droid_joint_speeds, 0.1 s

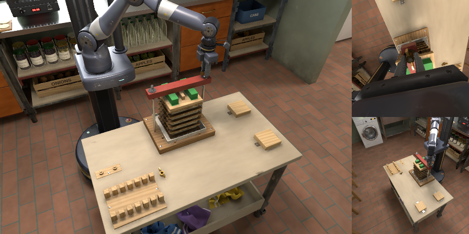R joints -48 51 52 0 77 138, 456 433 338, 0 -1 -100, 100 0 0, 22. Torso joints 583. Base. Camera 1335 -140 1055, -64 31 -70, 42 91 1

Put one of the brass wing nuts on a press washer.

[0.00, -0.03, 0.06, 0.00, -0.07, 0.01, 1.00, 0.000, 0.000, 0.000, 0.00]
